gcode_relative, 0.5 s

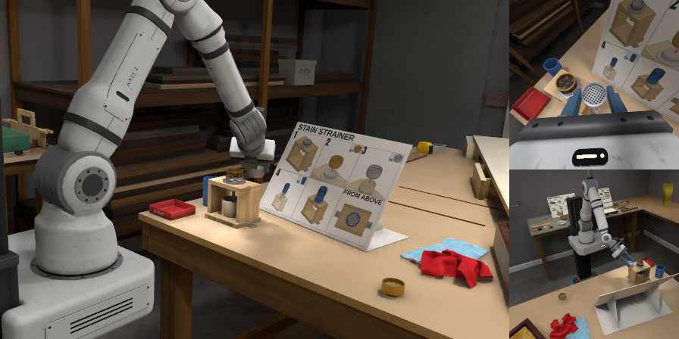R 647 47 174, 68 39 -62, 49 -87 0, 46. Camera -486 -833 506, 77 60 -23, 62 -78 5

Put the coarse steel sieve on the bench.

G91 G1 X-10.2 Y-64.1 Z-99.6 A-0.3 B-0.2 C1.6 S36.8
